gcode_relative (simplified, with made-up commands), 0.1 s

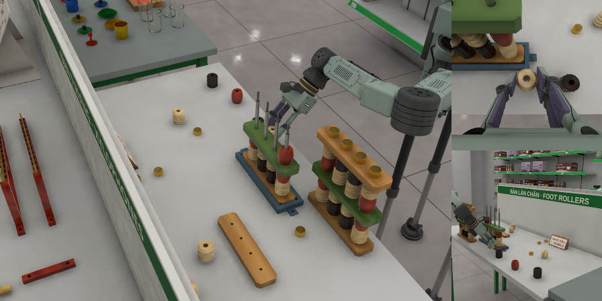R 636 -272 69, 63 -13 -76, -21 -98 0, 37. Base. Camera 1487 627 1021, -46 -61 -64, -80 60 0

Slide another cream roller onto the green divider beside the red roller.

G91 G1 X4.1 Y4.8 Z21.1 A0.0 B0.0 C-0.3 S0.0
